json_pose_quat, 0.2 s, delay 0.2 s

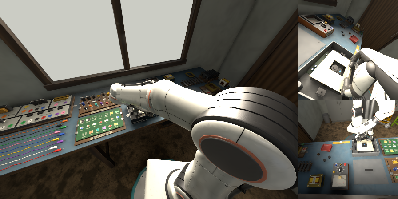R 435 220 44, 5 4 -100, 42 -91 -1, 27, tips 23 33 155, 24 98 155, 10 64 89, -14 61 79, -31 60 72. Base. Head 4 45. Camera 21 164 606, 70 5 -71, 8 -100 0
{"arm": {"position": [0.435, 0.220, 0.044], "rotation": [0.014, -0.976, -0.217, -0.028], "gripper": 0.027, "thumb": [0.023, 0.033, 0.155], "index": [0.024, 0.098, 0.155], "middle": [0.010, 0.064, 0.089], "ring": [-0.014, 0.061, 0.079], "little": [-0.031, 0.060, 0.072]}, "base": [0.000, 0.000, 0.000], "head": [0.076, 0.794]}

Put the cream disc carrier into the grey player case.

{"arm": {"position": [0.435, 0.220, 0.040], "rotation": [0.014, -0.976, -0.217, -0.029], "gripper": 0.012, "thumb": [0.025, 0.052, 0.149], "index": [0.027, 0.081, 0.149], "ring": [-0.015, 0.061, 0.079]}, "head": [0.077, 0.794]}
